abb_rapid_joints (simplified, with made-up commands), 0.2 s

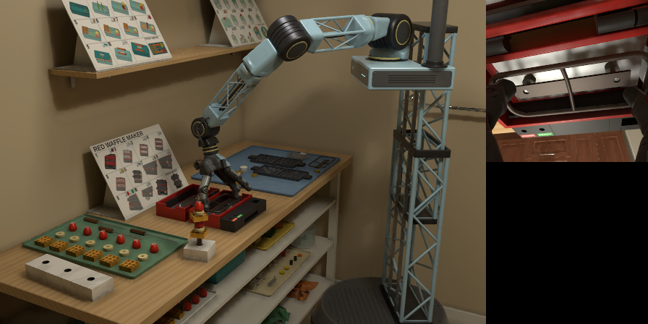R joints -40 86 -40 81 -102 -58 -82, 696 218 62, -20 20 -96, -69 -72 0, 133, tips 0 -75 176, 30 123 159, 0 81 178, -30 125 157. Torso joints 843. Camera 612 2224 825, 0 -96 -29, -100 0 0
MoveAbsJ [-39.9,86.3,-40.3,81.2,-101.6,-58.1,-81.5], v10, fine, tool0;
g_MoveTo 132.7;
Set_thumb [0.0,-74.8,176.4];
Set_index [30.3,122.9,158.6];
Set_middle [0.0,81.3,178.3];
Set_ring [-30.3,124.9,156.7];
Set_torso [842.9];

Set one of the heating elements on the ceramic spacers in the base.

MoveAbsJ [-39.9,86.6,-40.3,80.8,-101.8,-58.2,-81.6], v20, fine, tool0;
g_MoveTo 152.3;
Set_thumb [0.0,-102.9,166.5];
Set_index [30.3,125.6,155.9];
Set_middle [0.0,125.8,153.8];
Set_ring [-30.3,125.2,157.1];
